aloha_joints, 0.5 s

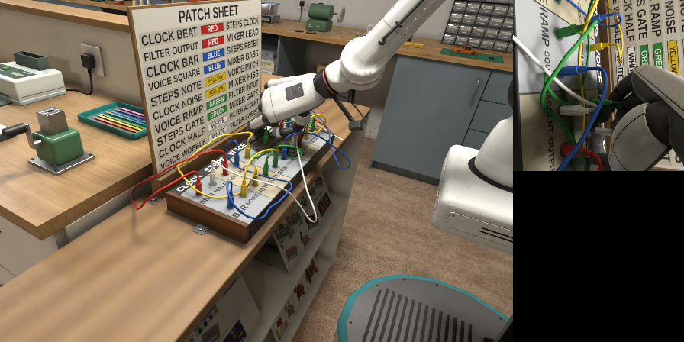R joints -17 10 137 -149 24 98, 592 88 46, 39 -46 -80, 76 65 0, 11, tips 25 43 155, 25 90 156, 9 62 105, -14 58 90, -31 56 81. Torso joints 459. Base. Camera 245 830 421, 40 -76 -51, -87 -50 6
[-0.301, 0.173, 2.393, -2.608, 0.411, 1.711, 0.08, 0.025, 0.043, 0.155, 0.025, 0.090, 0.156, 0.009, 0.062, 0.105, -0.014, 0.058, 0.090, -0.031, 0.056, 0.081, 0.459, 0.000, 0.000, 0.000]

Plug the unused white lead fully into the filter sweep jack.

[-0.296, 0.155, 2.388, -2.577, 0.391, 1.683, 0.07, 0.025, 0.044, 0.155, 0.025, 0.090, 0.157, 0.009, 0.062, 0.107, -0.014, 0.057, 0.093, -0.030, 0.056, 0.084, 0.459, 0.000, 0.000, 0.000]
